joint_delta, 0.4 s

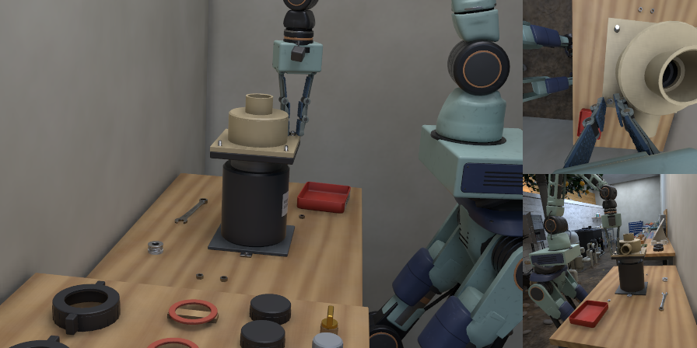R joints 9 11 -10 125 3 44 -122, 381 -114 247, 0 0 -100, 98 19 0, 20. Torso joints 353. Camera 507 1360 571, -4 -96 -28, -100 3 4

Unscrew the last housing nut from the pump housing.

R414505407500525501972500
